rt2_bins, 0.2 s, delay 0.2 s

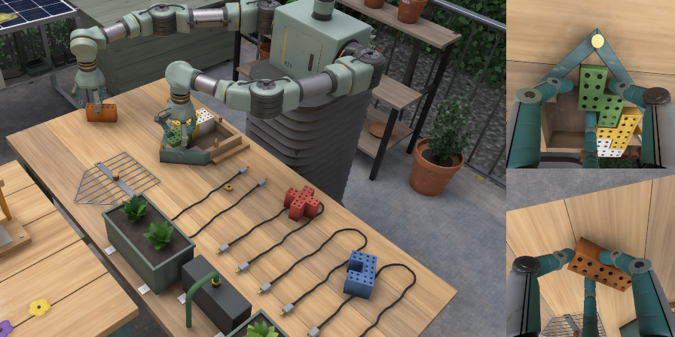R 628 -455 59, 1 0 -100, -76 65 0, 40, tips 0 -34 146, 20 10 146, -24 13 146. L 499 -128 68, -1 -3 -100, 59 -81 2, 57, tips 0 37 146, 31 -18 146, -32 -18 146. Base. Camera 1223 887 1053, -55 -51 -67, -73 68 8

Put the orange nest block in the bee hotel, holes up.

0 124 133 158 128 128 137 211 128 128 128 128 128 128 129 129 128 124 144 150 128 128 121 79 128 133 128 132 126 128 123 126 128 128 128 128
